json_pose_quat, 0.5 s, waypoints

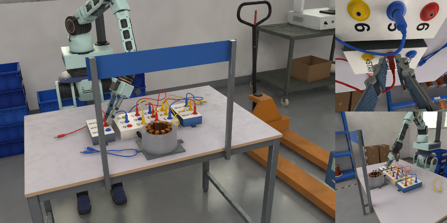R 546 23 879, 18 -54 -82, 95 32 0, 20. Base. Camera 1983 -203 1546, -86 31 -41, 35 94 -3
{"arm": {"position": [0.546, 0.023, 0.879], "rotation": [0.243, 0.558, 0.775, -0.173], "gripper": 0.020}, "base": [0.000, 0.000, 0.000]}

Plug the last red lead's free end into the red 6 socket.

{"arm": {"position": [0.539, 0.043, 0.911], "gripper": 0.024}}
